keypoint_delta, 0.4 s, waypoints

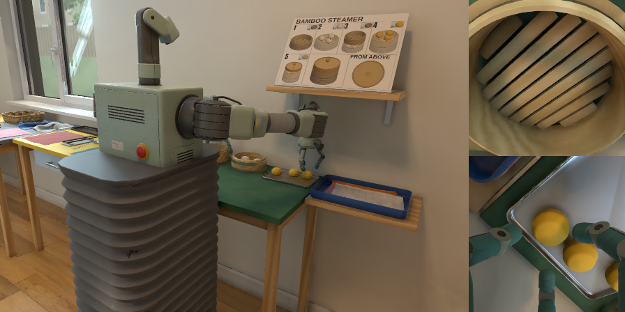R 334 422 1335, 7 99 8, -98 5 19, 56, tips 0 -36 147, 31 18 147, -31 18 147. L -93 438 1581, 0 100 0, -45 0 89, 142, tips 0 90 141, 83 -47 137, -77 -44 141. Base. Camera 484, 1 28 96, 100 -3 0

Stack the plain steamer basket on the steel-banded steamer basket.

R499500500506498500497499500t500500500i500500500m500500500 L501496499499498501499500501t500488505i483509508m518511508 B500499500
